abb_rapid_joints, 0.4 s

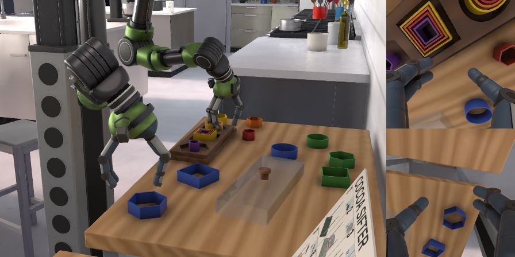R joints 62 -9 124 40 -102 116, 290 -472 967, 0 1 -100, -96 -26 0, 68, tips 0 -43 145, 12 42 147, -12 42 147. L joints -27 -25 126 -38 -91 -106, 316 171 902, -2 -1 -100, 64 77 -2, 53, tips 0 36 146, 12 -35 147, -12 -34 146. Torso joints 715. Base. Camera 653 -1268 1336, -28 91 -29, 96 30 0
T_ROB_R: MoveAbsJ [62.5,-8.9,123.8,40.0,-101.7,115.6], vmax, fine, tool0;
T_ROB_R: g_MoveTo 68.4;
T_ROB_R: Set_thumb [0.0,-43.3,145.4];
T_ROB_R: Set_index [11.5,42.1,146.5];
T_ROB_R: Set_middle [-11.5,42.2,146.5];
T_ROB_L: MoveAbsJ [-27.5,-25.1,125.7,-37.8,-90.7,-106.4], vmax, fine, tool0;
T_ROB_L: g_MoveTo 53.1;
T_ROB_L: Set_thumb [0.0,35.7,145.6];
T_ROB_L: Set_index [11.5,-34.6,146.7];
T_ROB_L: Set_middle [-11.5,-34.4,146.5];
Set_torso [715.0];
Set_base [0.0,0.0,0.0];

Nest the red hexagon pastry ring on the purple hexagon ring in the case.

T_ROB_R: g_MoveTo 68.9;
T_ROB_R: Set_thumb [0.0,-43.6,145.4];
T_ROB_R: Set_index [11.5,42.9,146.5];
T_ROB_R: Set_middle [-11.5,42.5,146.6];
T_ROB_L: MoveAbsJ [-5.1,-20.1,119.7,-35.2,-80.7,-117.7], vmax, fine, tool0;
T_ROB_L: g_MoveTo 53.5;
T_ROB_L: Set_thumb [0.0,35.9,145.6];
T_ROB_L: Set_index [11.5,-35.0,146.7];
T_ROB_L: Set_middle [-11.5,-34.7,146.5];
Set_base [0.0,-0.1,0.0];
